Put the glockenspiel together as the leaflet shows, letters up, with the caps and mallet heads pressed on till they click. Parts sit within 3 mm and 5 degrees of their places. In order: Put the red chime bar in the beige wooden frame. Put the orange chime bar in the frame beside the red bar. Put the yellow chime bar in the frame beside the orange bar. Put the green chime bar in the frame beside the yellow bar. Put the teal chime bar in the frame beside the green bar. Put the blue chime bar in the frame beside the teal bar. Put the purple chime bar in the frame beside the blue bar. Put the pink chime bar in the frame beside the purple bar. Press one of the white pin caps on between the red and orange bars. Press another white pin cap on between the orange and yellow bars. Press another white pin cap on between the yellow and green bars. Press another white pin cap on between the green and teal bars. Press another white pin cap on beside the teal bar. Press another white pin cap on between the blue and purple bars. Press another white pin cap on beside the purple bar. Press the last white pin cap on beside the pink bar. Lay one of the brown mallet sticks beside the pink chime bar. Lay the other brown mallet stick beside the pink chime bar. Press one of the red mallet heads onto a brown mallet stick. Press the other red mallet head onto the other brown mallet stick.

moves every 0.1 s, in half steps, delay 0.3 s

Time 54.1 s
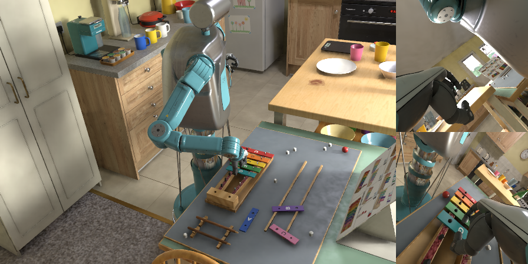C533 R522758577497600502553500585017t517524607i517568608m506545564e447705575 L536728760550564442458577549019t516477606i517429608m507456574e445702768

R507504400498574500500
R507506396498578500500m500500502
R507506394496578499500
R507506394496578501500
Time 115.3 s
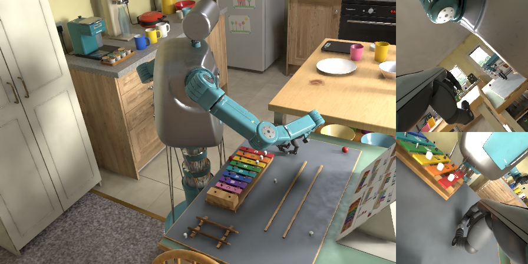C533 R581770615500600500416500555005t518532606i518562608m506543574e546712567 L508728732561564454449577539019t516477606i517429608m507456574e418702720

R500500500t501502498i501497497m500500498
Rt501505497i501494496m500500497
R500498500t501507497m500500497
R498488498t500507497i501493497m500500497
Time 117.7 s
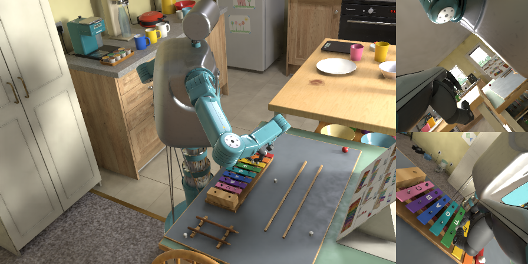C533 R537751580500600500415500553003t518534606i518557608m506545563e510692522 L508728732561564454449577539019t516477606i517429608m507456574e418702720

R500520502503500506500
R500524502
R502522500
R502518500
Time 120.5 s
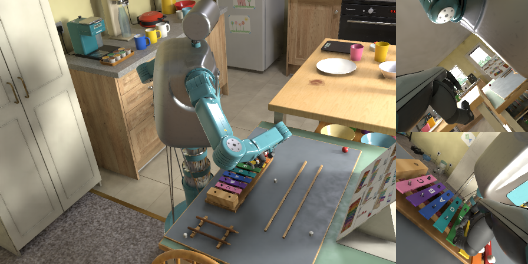C533 R537758580497600501415497553002t518534606i518557608m506545563e511697524 L508728732561564454449577539019t516477606i517429608m507456574e418702720

Rt502508496
Rt502510495i502490494
Rt501511494i502489493
Rt501513494i502487492
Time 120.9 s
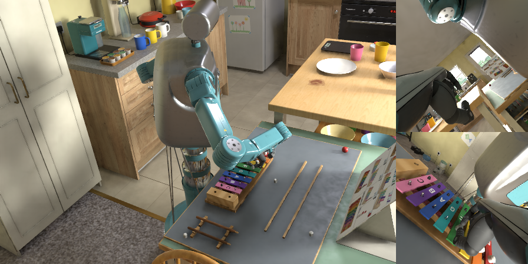C533 R537759580497600501415497553002t518534606i518557608m506545563e511697524 L508728732561564454449577539019t516477606i517429608m507456574e418702720

Rt501510495i502490494
Rt500504499i500496498
Rt500499500i498500500
Rt500498500i499501500
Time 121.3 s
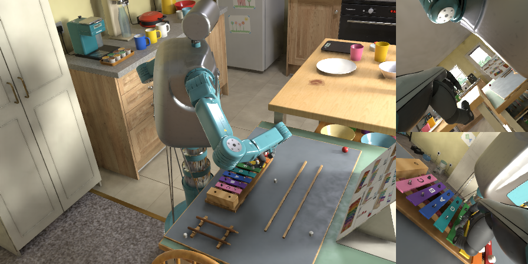C533 R537759580497600501415497553002t519534606i521557609m506545563e511697525 L508728732561564454449577539019t516477606i517429608m507456574e418702720

Rt500497500i499502500
Rt500497501i499503500
Rt500494501i499507499m500500502
Rt500497500m500499506
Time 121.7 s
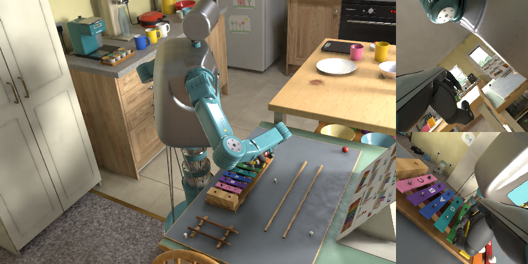C533 R537759580497600501415497553004t518533606i519558608m506545563e511697525 L508728732561564454449577539019t516477606i517429608m507456574e418702720

Rt500499500m500500506
Ri500501500m500500506
Rm500500505
R500500500500500498500m500499504
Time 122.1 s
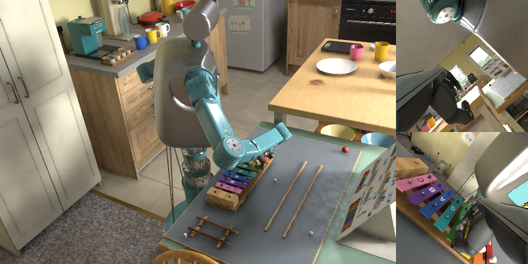C533 R537759580497600501415497553012t518528606i518565607m506544567e511697525 L508728732561564454449577539019t516477606i517429608m507456574e418702720

R498498498499500494500m500500502
Rm500500502
hold
hold
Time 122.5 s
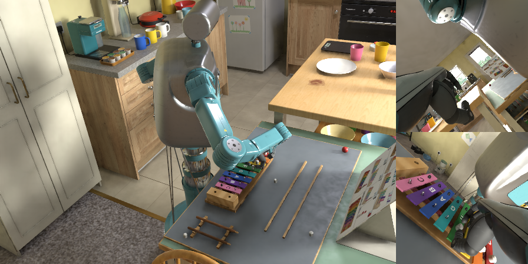C533 R537759580498600501415498553011t518528606i518565608m506543573e511697525 L508728732561564454449577539019t516477606i517429608m507456574e418702720

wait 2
Rt500505500i501495500
hold
Ri500495500
Rt500502500i500495500
Rt499497500i500495500
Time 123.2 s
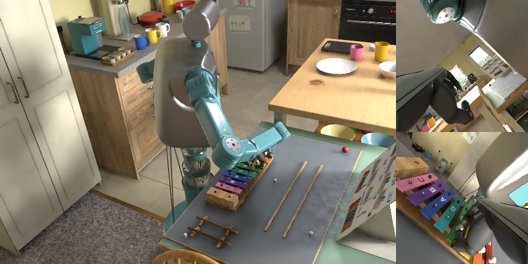C533 R537759580500600501415499553010t518529606i518564608m506544574e510696524 L508728732561564454449577539019t516477606i517429608m507456574e418702720

R500500500i501495500
Rt500501499i500499499
Rt501505498i501497497m500500498
Rt501508497i501494496m500500497
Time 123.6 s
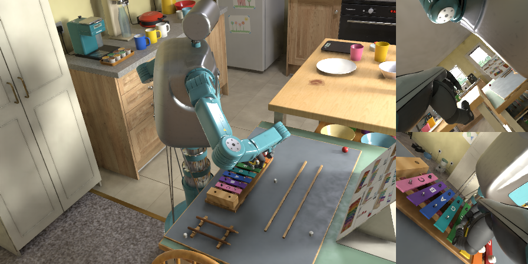C533 R537759580500600501415499553004t518532607i518558608m506544574e510696524 L508728732561564454449577539019t516477606i517429608m507456574e418702720

Rt501505498i501495498m500500497
Rm500500497
Rt501505498i501494497m500500497
Rm500500497
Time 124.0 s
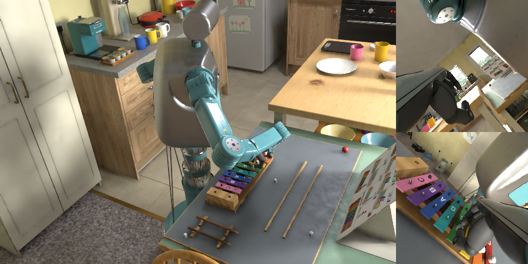C533 R537759580500600501415499553002t518533606i519557607m506544573e510696524 L508728732561564454449577539019t516477606i517429608m507456574e418702720

Rm500500497
Rt500505497i501493496m500500497
R500502500t500506497m500500497
R500506500i502492496m500500499
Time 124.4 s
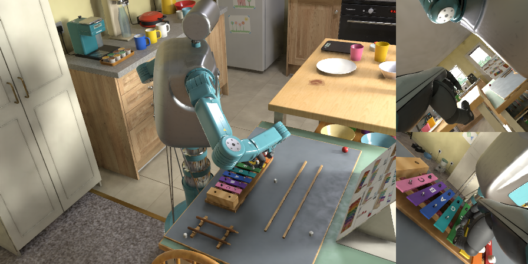C533 R537759580500600501415499553002t518534606i519558608m506544569e510696524 L508728732561564454449577539019t516477606i517429608m507456574e418702720

R500508500t501507497
R500510500t501508496i502491495
R500512500i501490495
hold
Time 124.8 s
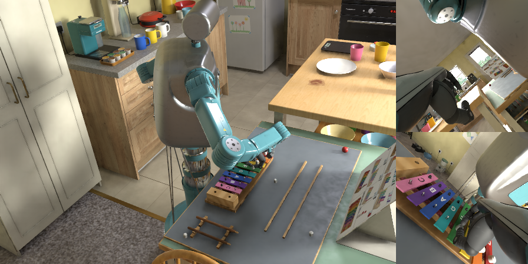C533 R537759580500600501415499553002t518534606i519558608m506544565e510696524 L508728732561564454449577539019t516477606i517429608m507456574e418702720

hold
Rt501510496i502489495
hold
R500506500t501511495i502488494m500501499
